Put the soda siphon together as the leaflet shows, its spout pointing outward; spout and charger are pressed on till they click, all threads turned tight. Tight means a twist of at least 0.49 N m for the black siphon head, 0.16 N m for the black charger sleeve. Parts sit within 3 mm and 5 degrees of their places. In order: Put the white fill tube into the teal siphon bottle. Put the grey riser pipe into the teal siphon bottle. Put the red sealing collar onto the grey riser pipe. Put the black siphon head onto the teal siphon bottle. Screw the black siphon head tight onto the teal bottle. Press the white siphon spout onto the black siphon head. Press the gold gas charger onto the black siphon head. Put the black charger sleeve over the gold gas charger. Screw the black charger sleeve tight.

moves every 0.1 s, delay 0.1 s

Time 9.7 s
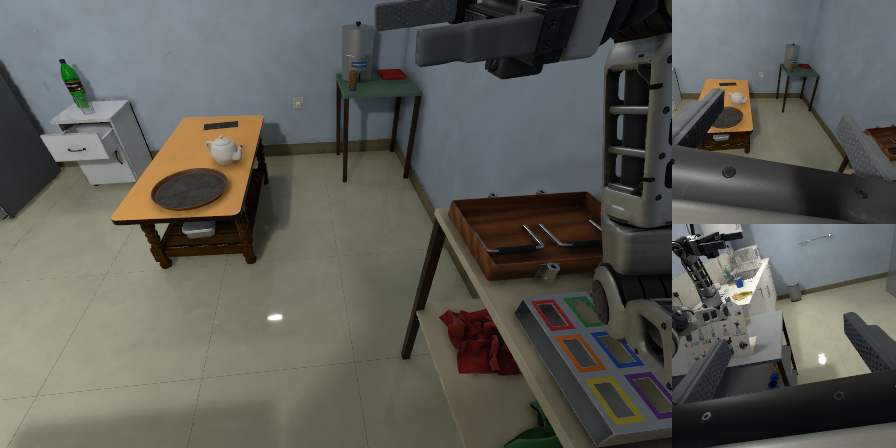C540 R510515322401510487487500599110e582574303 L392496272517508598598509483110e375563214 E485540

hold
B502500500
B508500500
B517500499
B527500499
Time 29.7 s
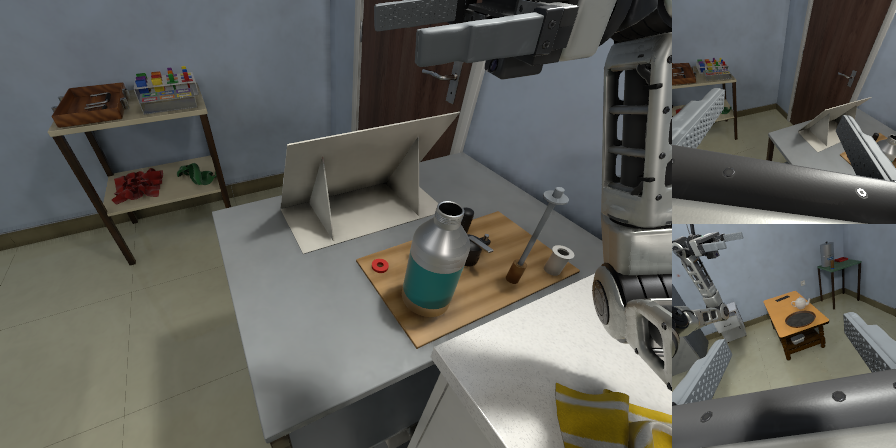C540 R510515322401510487487500599110e582574303 L392496272517508598598509483110e375563214 E485540

L500500500
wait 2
R500502500 L500502500
R500509500e500509500 L500509500e500509500
R500517500e500518500 L500517500e500517500
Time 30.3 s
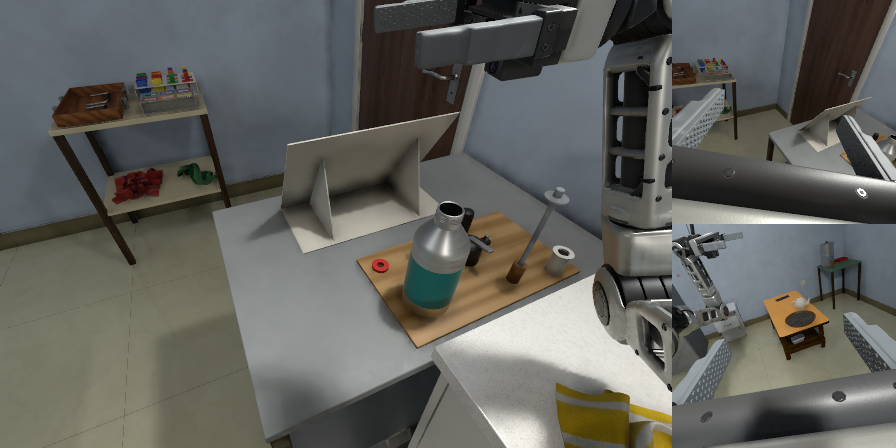C540 R510516322401510487487499599110e582575303 L392496272517508598598509483110e375564215 E485540

R500522500e500522500 L500522500e500521500
R500519500e500520501 L500519500e499519499
R500514500e500514501 L500514500e499514499
hold
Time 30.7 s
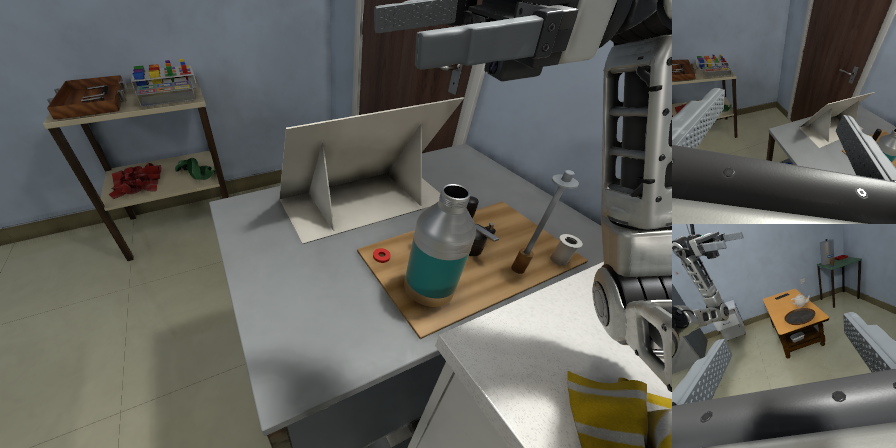C540 R510515322401510487487500599110e582574303 L392496272517508598598509483110e375563214 E485540

hold
hold
hold
hold
R510496501500503499500 L504509506496502499500
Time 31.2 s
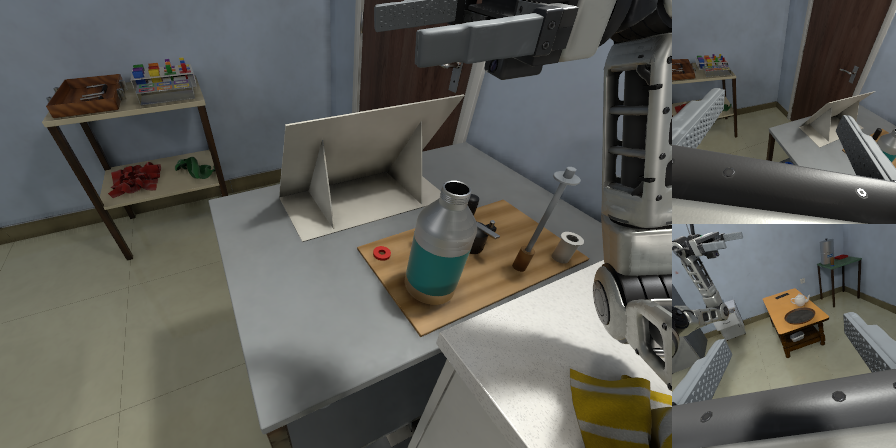C540 R510515322401510487487500599110e582574303 L392496272517508598598509483110e375563214 E485540

R521492502500506498500 L509520512492505498500
R535490506500510496500 L514531519487509497500
R545491510500513494500 L518540523483511497500
R551495514500516493500 L522545524481513497500
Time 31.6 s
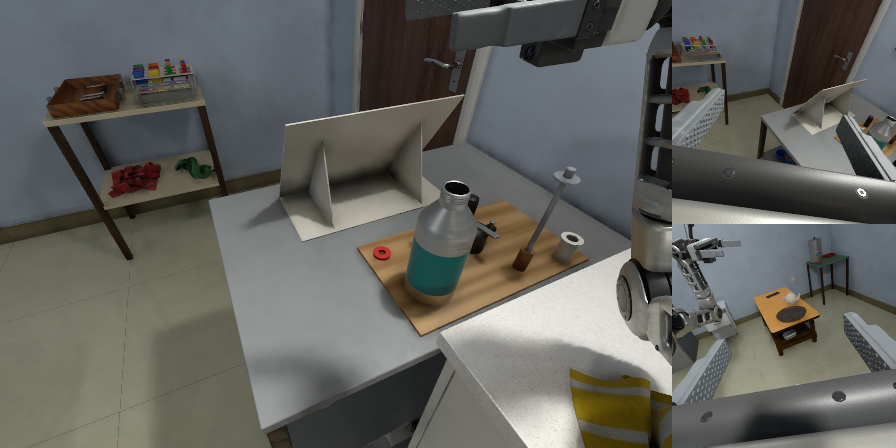C540 R524512325401516501501500600110e592569299 L398508280528524593596501470110e376565214 E485540

R553500516499518492500e530489482 L526545523481513497500
R554506519499520492500e526492480 L527545522481513497500
R554510521498521491500e524494478 L529544521481512498500
R553514523497522491500e521495478 L531543519482512499500
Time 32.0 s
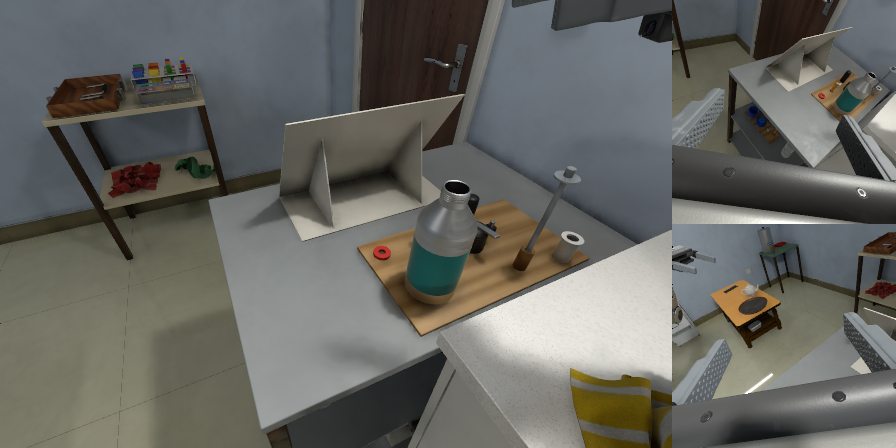C540 R544513331407525525526500597110e604565291 L408525289545544578589488456110e375564212 E485540

R552518523496523491460e516497481 L533542518483511499500
R549522523495523491460 L532539517485510500500
R547523523495523492460 L530537515486508501500e495487516
R547526523494523492500 L532537515487506501500e500503532
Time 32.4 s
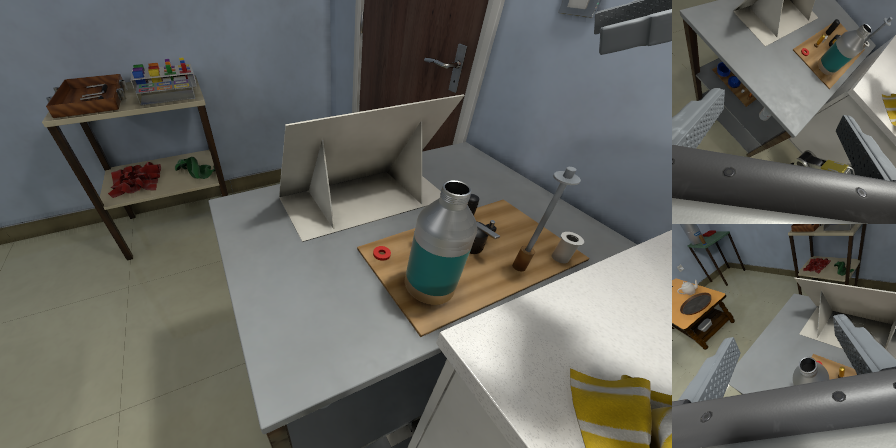C540 R566521341424539552556500583070e609566283 L422543296556561556581476447110e372556214 E485540

R547530524493524492500 L534537517488506502500e503509539
R546534524492526493500 L535538517489504503500
R544536522491526493500 L534538517490502504500
R542538521491526494500 L534539517493501505500
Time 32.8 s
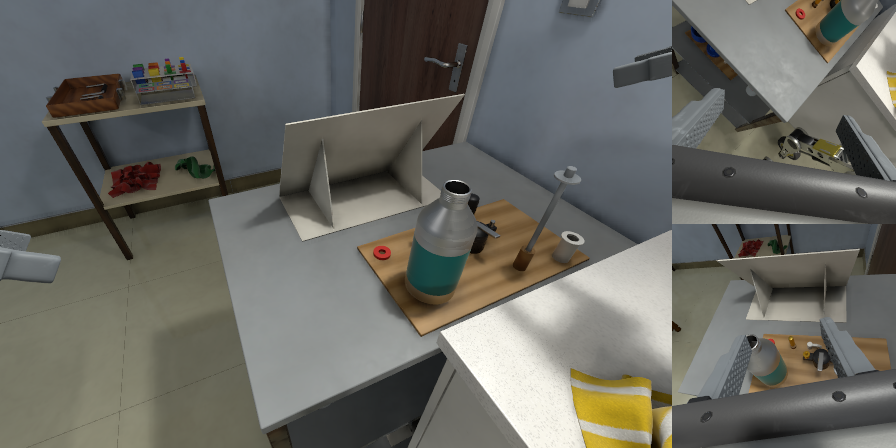C540 R588535352455554571585500553068e611568277 L438562304556573539578468446110e375561232 E485540

R540540521491526495500 L533538518495499505500
R536544520490525496500 L532538519498498506500
R533546519490525497500 L531538521502497507500
R530548518490524498500e496509496 L531538523506496507500
